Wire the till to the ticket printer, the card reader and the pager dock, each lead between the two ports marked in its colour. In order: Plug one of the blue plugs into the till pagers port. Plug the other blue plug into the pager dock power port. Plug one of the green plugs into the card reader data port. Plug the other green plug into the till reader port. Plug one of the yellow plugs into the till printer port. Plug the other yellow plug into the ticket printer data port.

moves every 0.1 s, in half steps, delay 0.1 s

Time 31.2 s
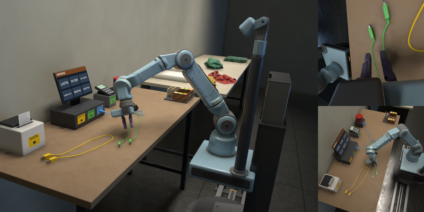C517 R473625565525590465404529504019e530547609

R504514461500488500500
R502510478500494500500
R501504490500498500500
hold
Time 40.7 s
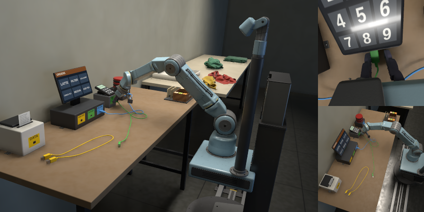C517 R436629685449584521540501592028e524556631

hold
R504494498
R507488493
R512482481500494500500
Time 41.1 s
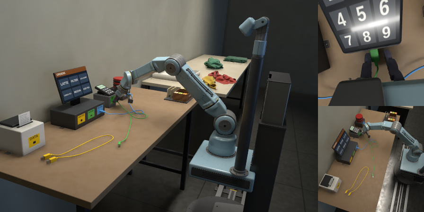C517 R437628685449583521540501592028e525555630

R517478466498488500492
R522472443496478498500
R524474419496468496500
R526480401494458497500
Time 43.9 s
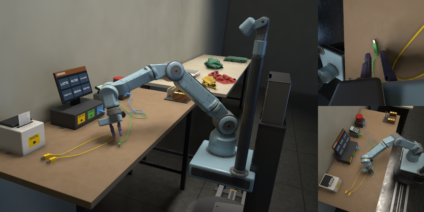C517 R461627551529590467405530497020e519559599

hold
R499514494
R499526490
R497528492500500502500
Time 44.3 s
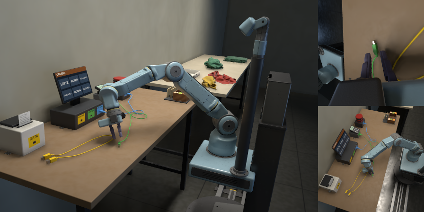C517 R461630550529590467405530497020e518560598

R500522498
R500520500
R500516500
R506510499
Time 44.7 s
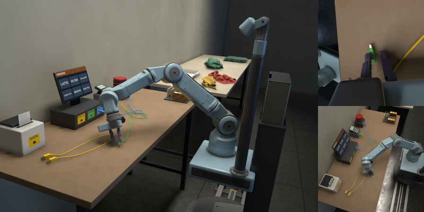C517 R461634550528590466404529497020e517561598

R510510501
R514512501
R512514501
R510514499
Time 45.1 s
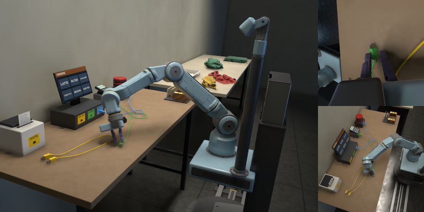C517 R464634550528590466404529497020e518559599

R506514499500500502497
R506504499499500508500
R506504499500500516500
R504506500499500524500
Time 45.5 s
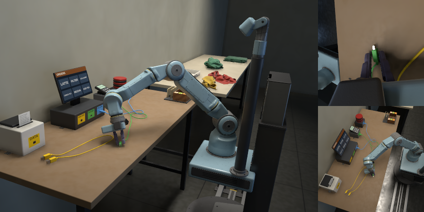C517 R465636550522592466403523497017e521557599

R502508500499500530500
R500510502499500530500
R500510500499500524500
R500506500499500512500
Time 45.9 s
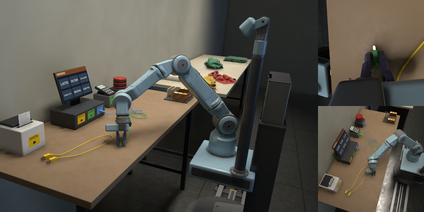C517 R465637550504594465400503497017e526551600

R500506500500500504500
hold
R500504500502500500483
hold
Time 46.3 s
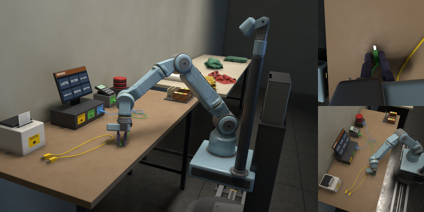C517 R465638550500594466400499497017e528550601

R500504500500500498500
hold
hold
hold
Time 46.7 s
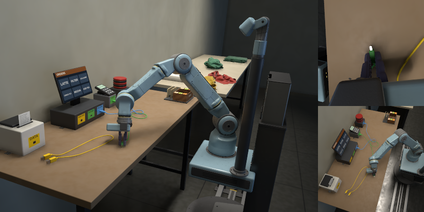C517 R465638550500594465400499497009e528550601

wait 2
R500502500
R500498500500500498518
hold
R500498500500500500500
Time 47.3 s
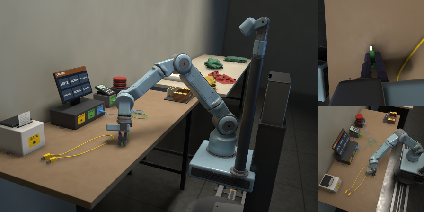C517 R465637550501594465400500497013e528550601

hold
hold
R502494500
R502486500500500498500
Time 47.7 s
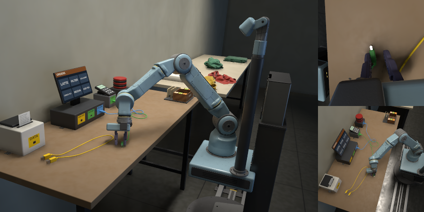C517 R466637550501594465400500497027e528549601

R498474502501500492500
R492468503502500482500
R484468504501500472500
R478474504500500466500
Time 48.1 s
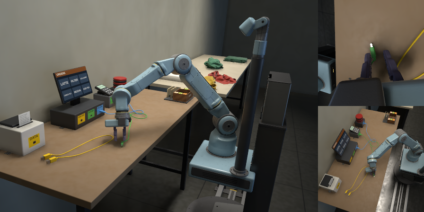C517 R464630551513593466401513497027e525552600

R483480506501500470500
R490488503500500480500
R496494500501500490500
R498498500
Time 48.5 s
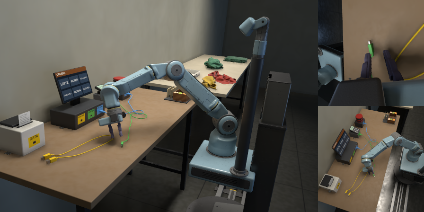C517 R461627551528590467404529498027e519559599

hold
hold
R508508497498498500493
R513514493
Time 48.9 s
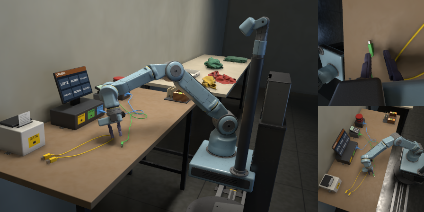C517 R462628551528590466404529497027e519559599

R513520493
R511524493500498498500
R508520495
R502516498500500500500
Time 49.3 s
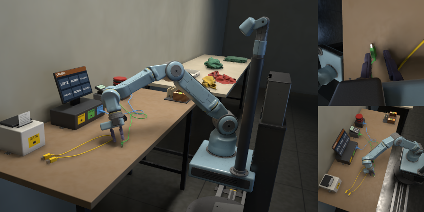C517 R464633550530589466405530495024e518559599

R500514500
R500516502
R506514501
R510512503
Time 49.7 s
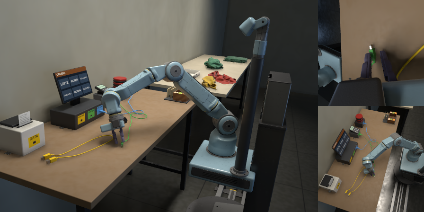C517 R464634550529590466404529496020e518559599

R514514503
R514516503
R510518501
R506516501502500502497
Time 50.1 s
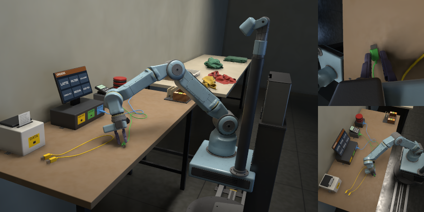C517 R467635550529589466405530496020e520558600

R506506499501500508500
R506508499500500516496
R504510500499500524500
R504512500499500530500
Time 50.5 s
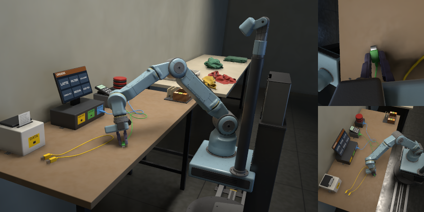C517 R468637550518592466402518496017e524553601

R502512500499500530500
R502512500500500522500
R502510500499500512500
R500508500500500504500
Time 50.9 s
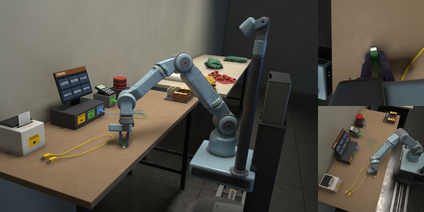C517 R468638550501594465400500496017e529548601

R500508500502500500492
R500508500500500498492
R502508500500500498492
hold
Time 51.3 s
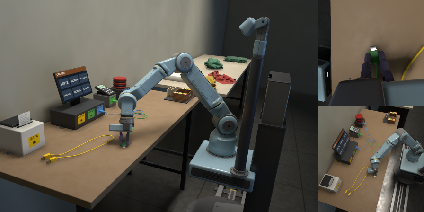C517 R468638550501594465400500496016e529548601

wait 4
R500500500
R500492502500502498500
R495478509500510500500
R488464519498520500500
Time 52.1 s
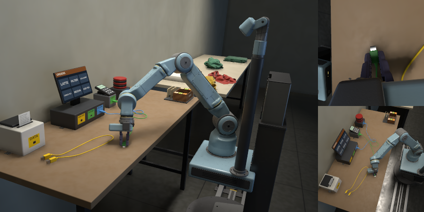C517 R468637550501594465400500498016e530547602

R479458532498534500500e528476503
R470458543496546500500e530474503
R467462550496554500500
R464468558496560502500
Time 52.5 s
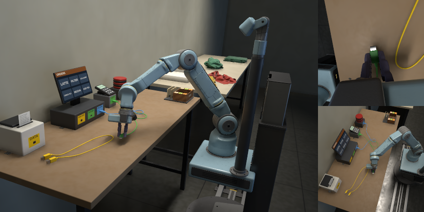C517 R463627558490593464404500527016e536542603

R462478560496560502500
R462486562498560502500
R459494565498562502500
R461498566496562504500
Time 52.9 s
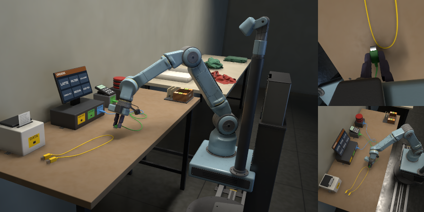C517 R455623572473592470426500567016e540540603

R459506571498562504500
R461508566498560504500
R459510569498562504500
R461512570500562504500
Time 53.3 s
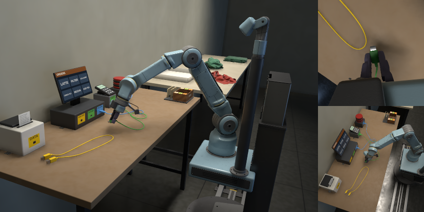C517 R446624587459590485465500594016e538541599

R463516564500558504500
R462520562500556504500
R460522559500552504500
R459520549500546504500
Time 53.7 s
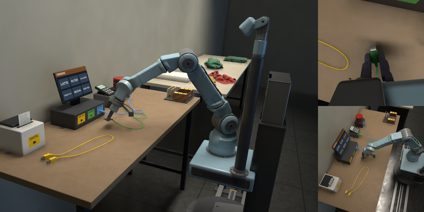C517 R438627602454589504509500600016e532547592

R460518540502538502500
R465516532502530502500
R476512523500520502500
R485508514500512502500
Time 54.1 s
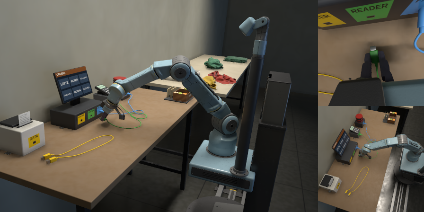C517 R430631610455588517535500594016e525554587

R493502507
R498502500500502500500
hold
R500500500
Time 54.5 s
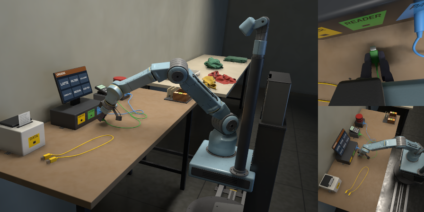C517 R428632611455587519539500592016e524556586

hold
R494498503
R488496503
R480492504
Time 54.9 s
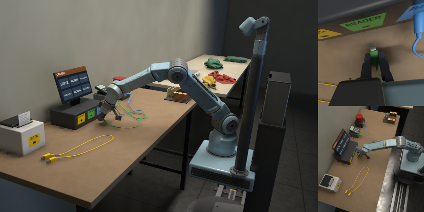C517 R427631612455588519539500592016e524556587

R472486505500502500500
R473488507
R477494507
R481496508
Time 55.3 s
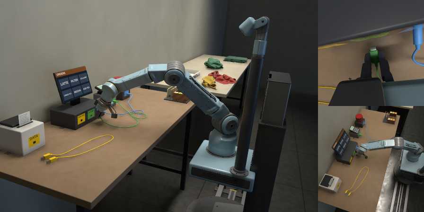C517 R422629613456588519540500592016e521559588

R483498508
R483500506
R485500506
R486500505
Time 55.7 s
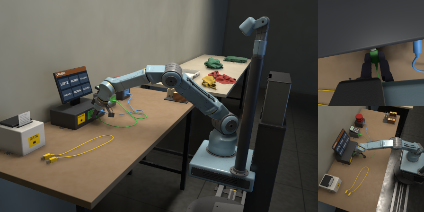C517 R418629614456588519540500592016e517562590

R488500505
hold
hold
R492502505
hold
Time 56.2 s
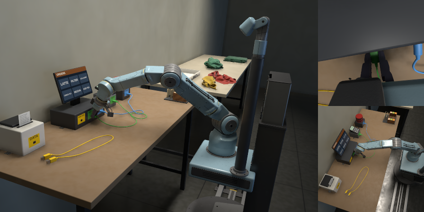C517 R417629615456588519540500592016e517563590

R492502505
R488500505
R485500508
R481500510
R481500510
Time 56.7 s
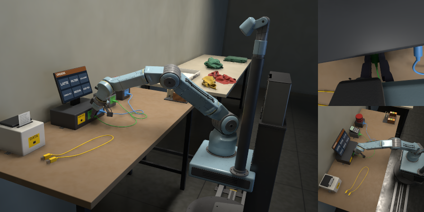C517 R417629615457588519540500592016e516564591

R479500510
hold
hold
hold
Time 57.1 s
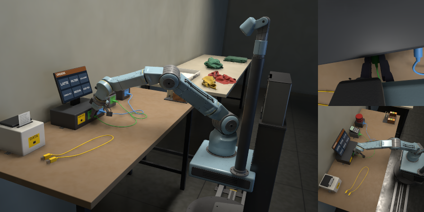C517 R416629615458589519540500592016e515565591

R490500505
R500500500503498506512
hold
hold
R502500502
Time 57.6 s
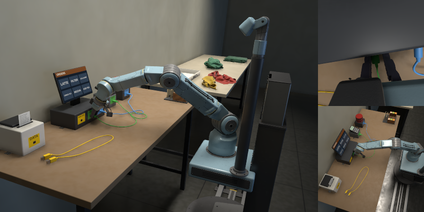C517 R416629615456588519540500592028e516564590

hold
hold
hold
R504494500
R510488497
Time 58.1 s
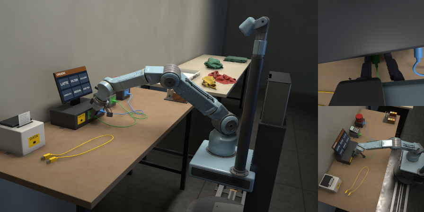C517 R416629615455587519539500592028e517563590

R519474490e519482486
R527466485
R532460482
R535462484
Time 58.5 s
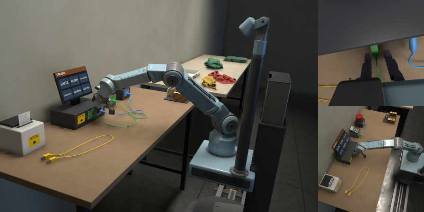C517 R421623612455587519539500592028e522558587

R531470487
R521480490
R510492495
R504498498
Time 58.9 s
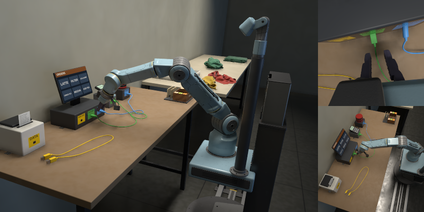C517 R427617610455587519540500592028e527553586

hold
hold
B500501500
B500506500
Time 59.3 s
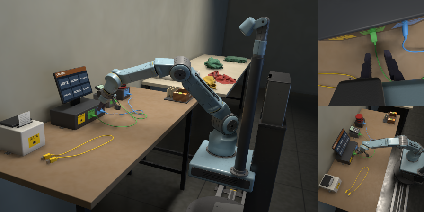C517 R427617610455587519540500592028e527553586

B500514500
B500524500
B500533500
B500542500
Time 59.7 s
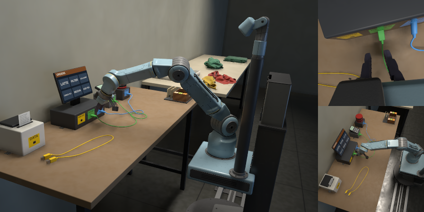C517 R423617601455587519540500592028e524553577

B500549501
B500555501
B501559500
B501563500
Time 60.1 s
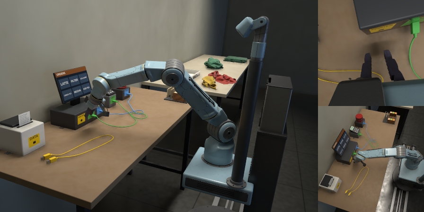C517 R414617579455587519539500592028e514553555

B500564500
B500565500
B500563500
B501561501
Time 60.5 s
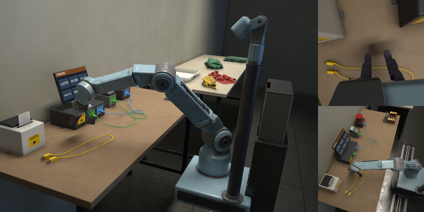C517 R403617552455587519539500592028e503553528

R500500500 B501556501
B500552500
B500544500
B500536500
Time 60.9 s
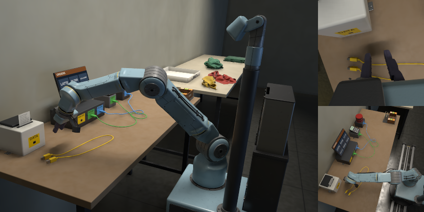C517 R393617531455587519539500592028e494553507

B500528500
B501519500
B501509500
hold
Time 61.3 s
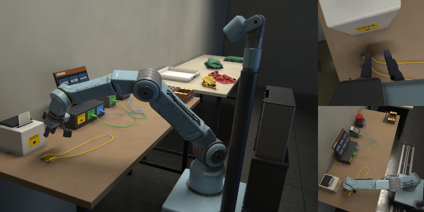C517 R390617522456588519539500592028e490553499

hold
hold
hold
R502502498498494500493
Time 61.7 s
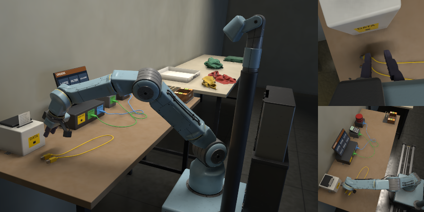C517 R390617523455587519539500592028e491553499

R503502494496486498500
R507504489494474499500
R510506483490462499500
R514508482487452495500
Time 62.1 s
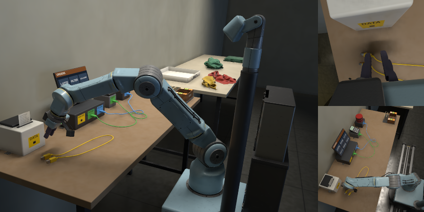C517 R391618520454589506521504598021e492550506

R516510478487446493500
R518512476487444493500
R518510478487442493500
R518510480487440491500
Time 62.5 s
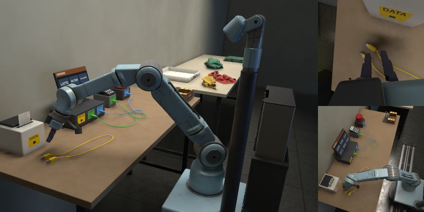C517 R395620516462590480479513597021e491549520

R520512480489442489500
R520516480491442487500
R520518482491442487500
R519520486493448489500
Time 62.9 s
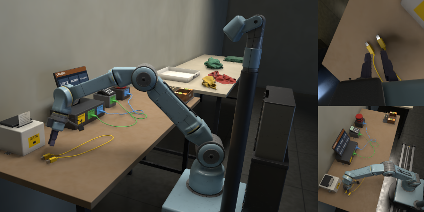C517 R399624511484590460441524577021e485555529

R515518490495458492500
R509514493497472494500
R506508497500482496500
R504504498500490498500
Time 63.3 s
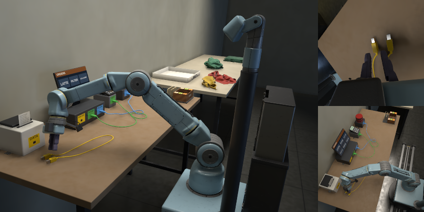C517 R402627510498590456427528562021e481559532

hold
hold
R495514494500500498500
R493526491500498498500
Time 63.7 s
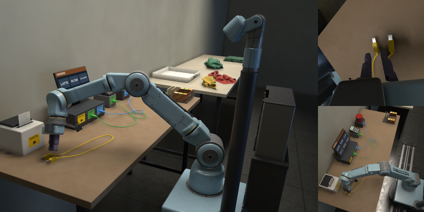C517 R402628509500590456425529560021e480561532

R493530493
R498522498
R500518500
R500516500
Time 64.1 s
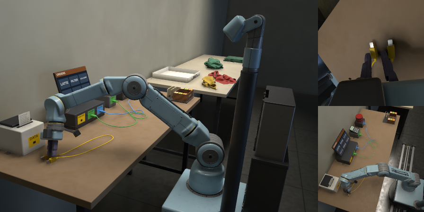C517 R401633508501590456425530559021e478564532

R504510498
R509508493
R513510491
R511512491
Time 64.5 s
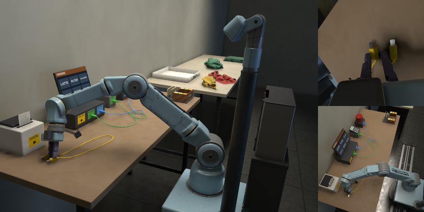C517 R403634507501590456425530559021e479562531

R507512493e503494490
R506510495500500502497
R506504495505500508500
R504506498509500511500
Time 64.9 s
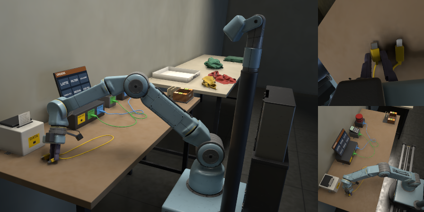C517 R404636506499590457424527559018e480560530

R504508498516500518500
R502510498521500524500
R502510498519500524500
R502510500514500519500
